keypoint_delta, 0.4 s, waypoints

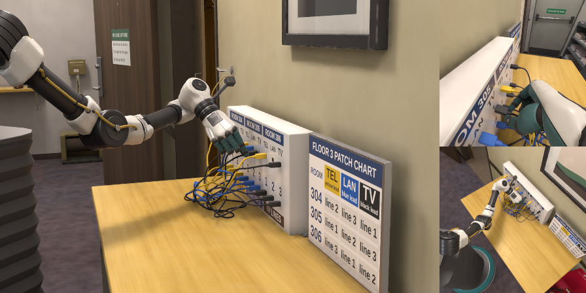R 59 332 1603, 54 84 8, 16 -1 -99, 1, tips 15 35 124, 16 59 126, 6 44 74, -10 40 66, -21 39 60. Base. Camera 496, 0 19 98, 100 2 0

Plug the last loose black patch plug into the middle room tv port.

R505495502501500495500500504t502518493i503482493m500500497r500500497l501500497 B500500500
